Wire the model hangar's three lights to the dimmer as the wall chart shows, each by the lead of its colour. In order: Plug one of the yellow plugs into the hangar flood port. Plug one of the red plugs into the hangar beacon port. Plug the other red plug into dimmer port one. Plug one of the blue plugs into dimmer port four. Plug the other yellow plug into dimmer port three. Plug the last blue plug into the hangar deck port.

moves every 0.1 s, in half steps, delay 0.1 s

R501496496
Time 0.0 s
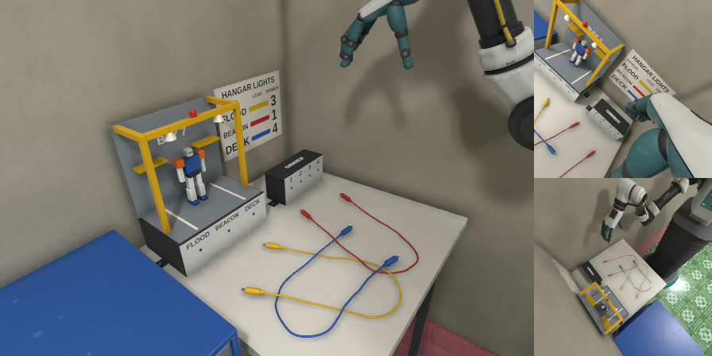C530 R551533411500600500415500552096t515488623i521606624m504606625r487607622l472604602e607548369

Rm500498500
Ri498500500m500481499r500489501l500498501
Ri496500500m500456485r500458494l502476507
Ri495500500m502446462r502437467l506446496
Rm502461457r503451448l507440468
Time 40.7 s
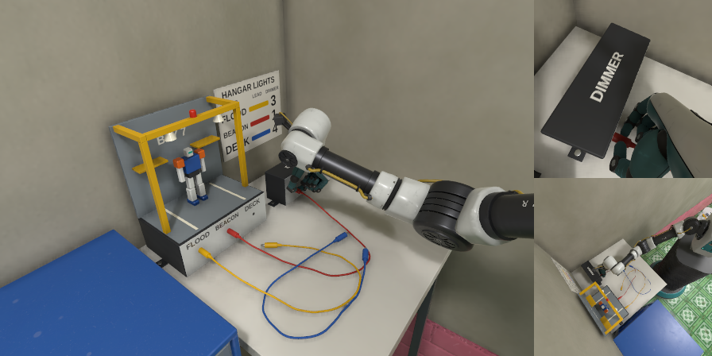C530 R513618434455589497564535568003t519533607i518556608m507545563r490543556l478542550e574589362

R502494497t499491499i499511499m500499505l501497503
R507482490502500501500t498496500i499507500m500500506r500499505l500499504
R514466481t499500500i500502500m500500506l500499503
R529448467503504502500t499502500m500500505r500499507l501499505
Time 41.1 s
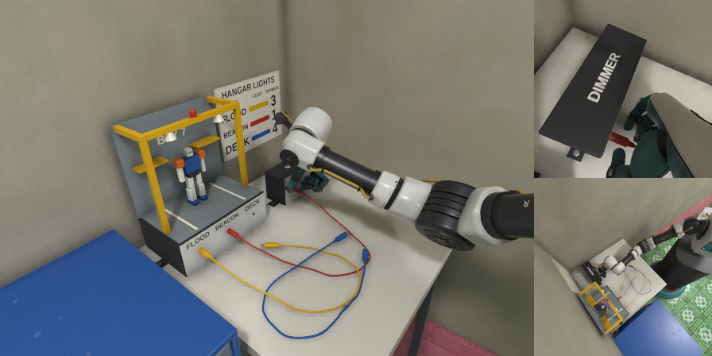C530 R514616433455589498565535568016t518525606i517567608m507545568r490541559l478540554e575589362

R540442452502508501500t500502500m500499504l501499504
R546454437503516500500m500499503r500499503l501500504
R544470430501522498500r500500502
R533486438500524497500
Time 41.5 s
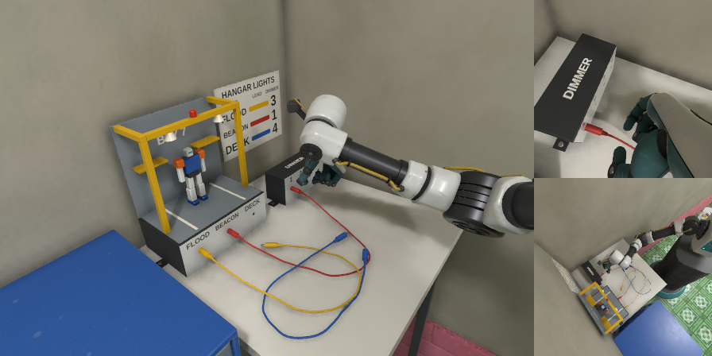C530 R522608424455589503570533563013t517527606i518567608m507543574r490540565l479539559e589587366

R523492455498520499500
R513496475
R507496490498504499500
hold
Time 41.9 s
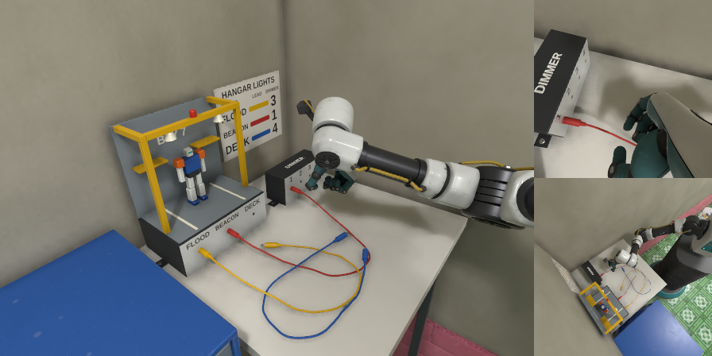C530 R526607417456589508577533555013t517528606i518567608m507543574r490540566l479539560e597585368

hold
R500496497
hold
hold
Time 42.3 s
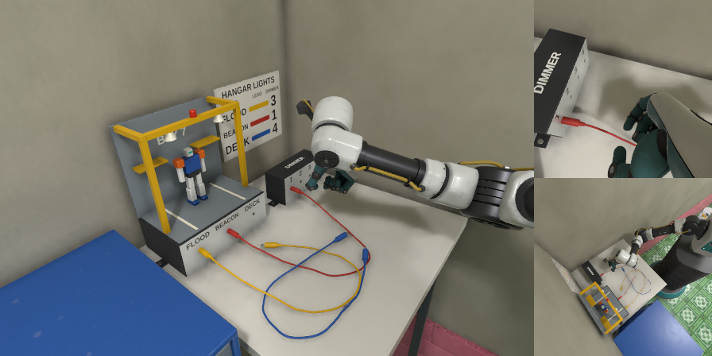C530 R526607417456590508577533555013t517528606i518567608m507543574r490541566l479539560e596585368

R499496494 B501500499
R493496490500498500500 B503500495
R485496484500496500500 B506500490
R480498483500494500500 B507500486
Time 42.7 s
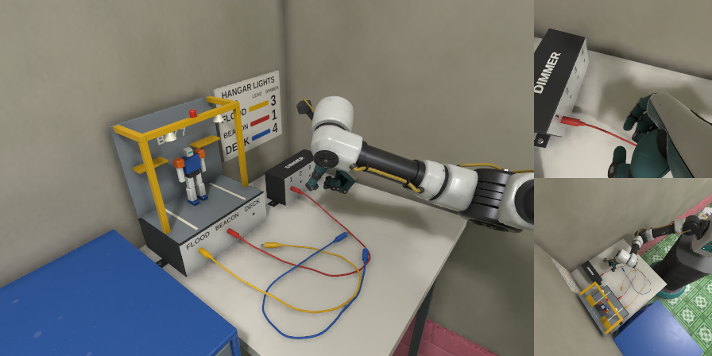C530 R526607417456590508577533555013t517528606i518567608m507543574r490541566l479539560e595586367

R480498483500494500500 B507500486
R488498486 B505500490
hold
hold
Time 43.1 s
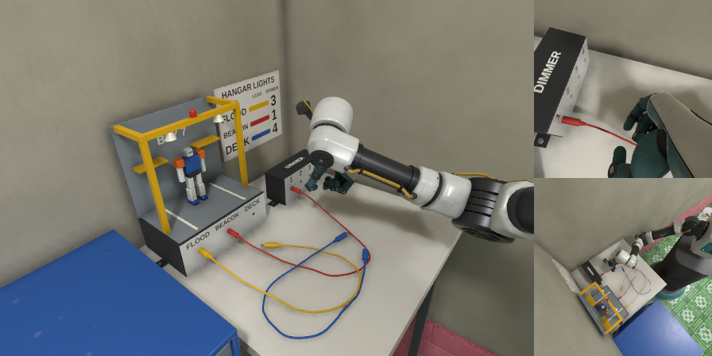C530 R526607417456590507577533555013t517528606i518567608m507543574r490541566l479539560e593590366

hold
hold
hold
hold
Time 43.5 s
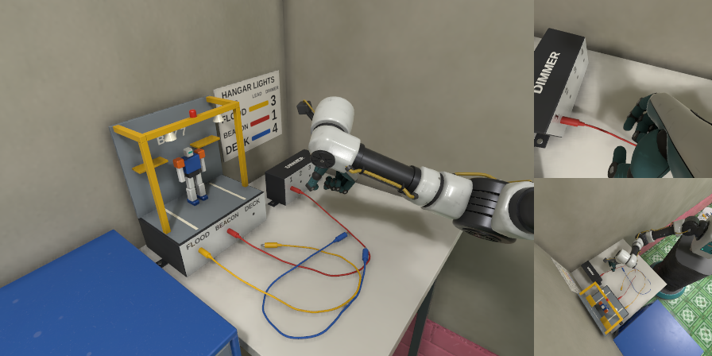C530 R526607417456590508577533555013t517528606i518567608m507543574r490541566l479539560e593590365

R501498498
hold
Re501496496
Re499492492
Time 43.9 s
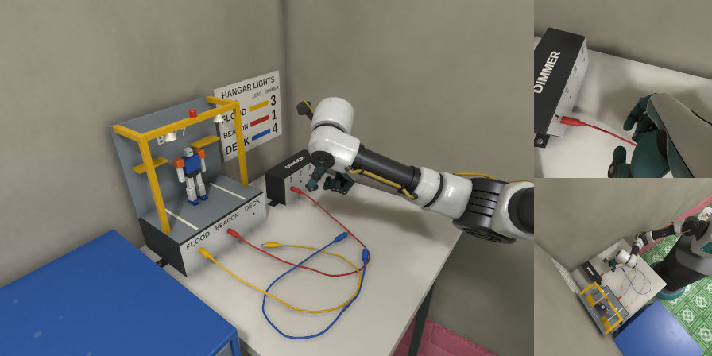C530 R526607417456590508577533555013t517528606i518567608m507543574r490541566l479539560e593590365

Re498490486
Re499490484
Re497488483
R501500496e499484482
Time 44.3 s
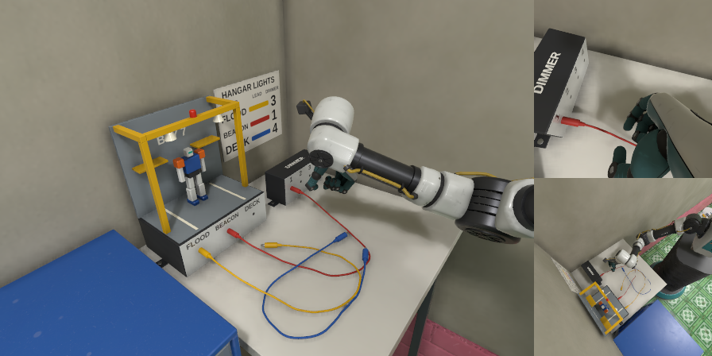C530 R526607417456590508577533555013t517528606i518567608m507543574r490541566l479539560e592588363

Re498482479
Re498478479
Re498476479
Re498474479
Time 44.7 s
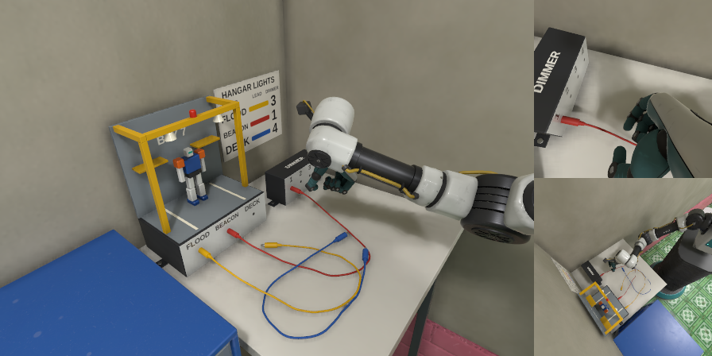C530 R526607417456590507577533555013t517528606i518567608m507543574r490541566l479539560e592585359

Re498472479
R501498498e498470479
Re498468479
Re497468480
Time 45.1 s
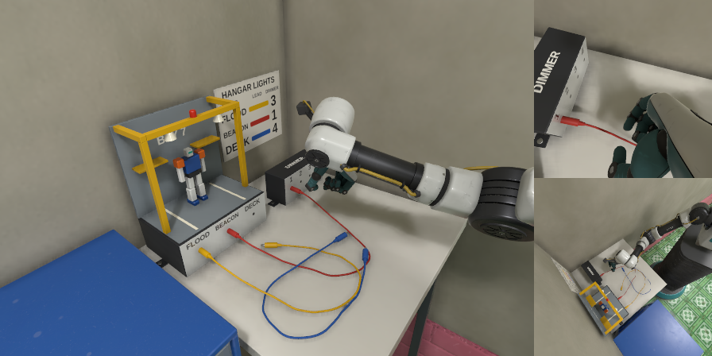C530 R526607417456590507577533555013t517528606i518567608m507543574r490541566l479539560e591580355

Re497468480
Re496466482
Re496464482
Re496464482
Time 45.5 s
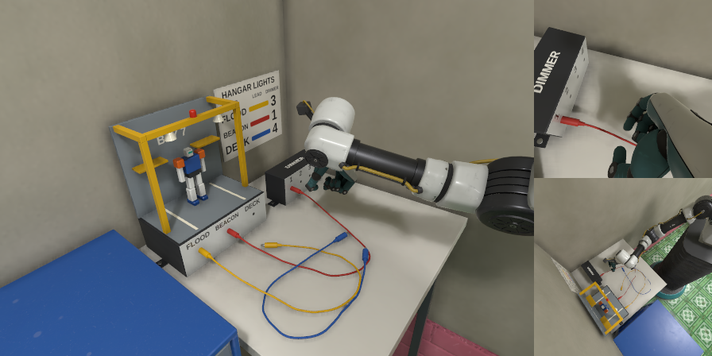C530 R526607417456590507577533555013t517528606i518567608m507543574r490541566l479539560e590574351

Re495464484
R500496497e495464484
Re493462485
Re493462485
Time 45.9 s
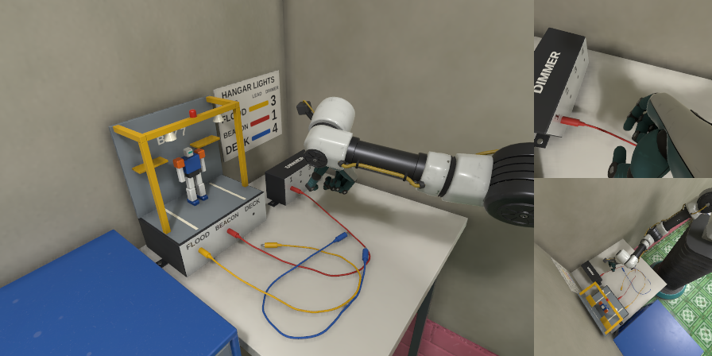C530 R526607417456590507577533555013t517528606i518567608m507543574r490541566l479539560e589567348

Re494466488
R502496497e496474492
Re496480495
R501494498
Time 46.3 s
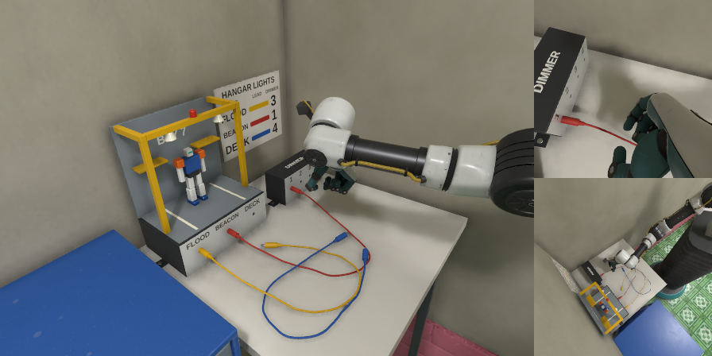C530 R526607417456590507577533555013t517528606i518567608m507543574r490541566l479539560e588560345

Re497488498
hold
hold
hold
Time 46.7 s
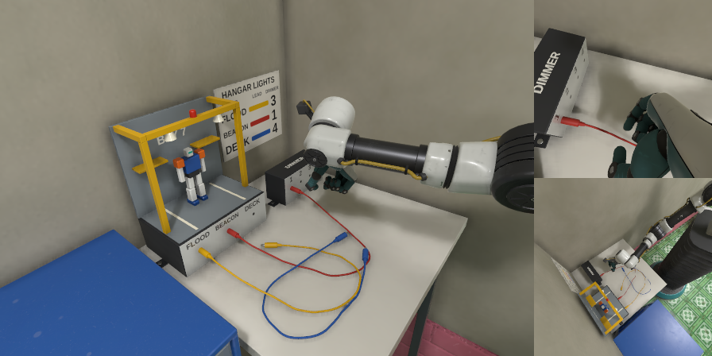C530 R526607417456590508577533555013t517528606i518567608m507543574r490541566l479539560e588558344

hold
hold
R505500479500512500500
R508508459501526498500
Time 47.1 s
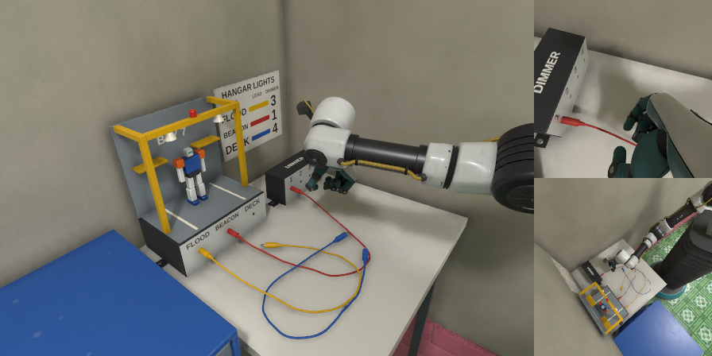C530 R526607417456590508577533554013t517528606i518567608m507543574r490541566l479539560e588558344

R516518430501542498500
R521524417502554497500
R526530407501560496500
R525530412501558496500
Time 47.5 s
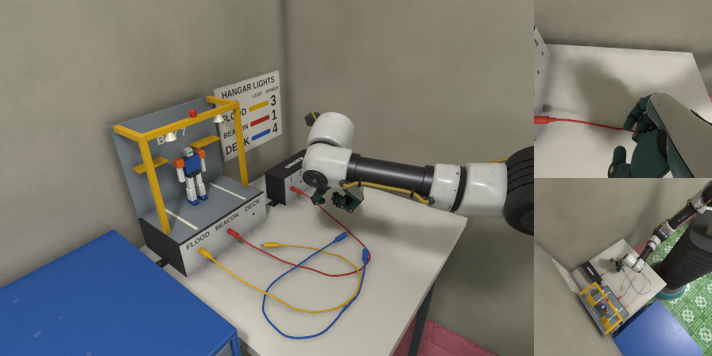C530 R530611405462590521590531530013t517528606i518567608m507543574r490541566l479539560e588563338

R522522429500546497500
R515516449500534497500
R507506473501518498500
R502502487500508500500
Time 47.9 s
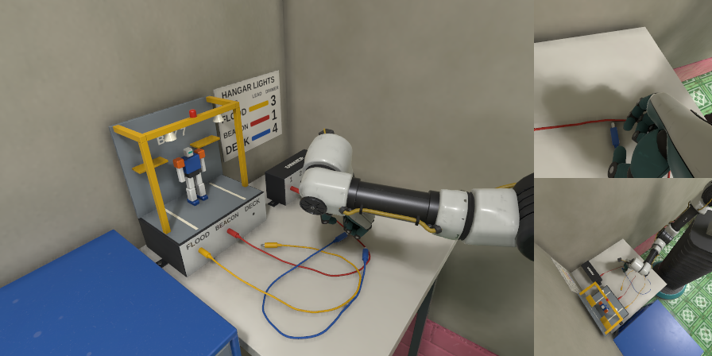C530 R534616393471591531595530503013t517528606i518567608m507543574r490541566l479539560e587567329

hold
hold
hold
R500498503499504494500t499497500i499503500
R501502506499510487500
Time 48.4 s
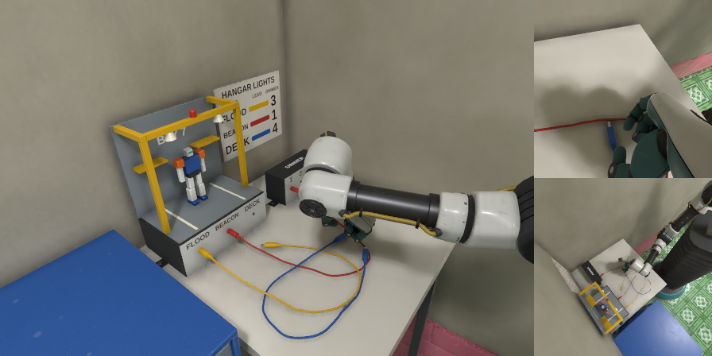C530 R534617392471591531595530501013t517528606i518567608m507543574r490541566l479539560e587568328

R500508507500516480500t500497500
R500510507498518476500t500499500
R501512508497520473500
R503512510497522473500
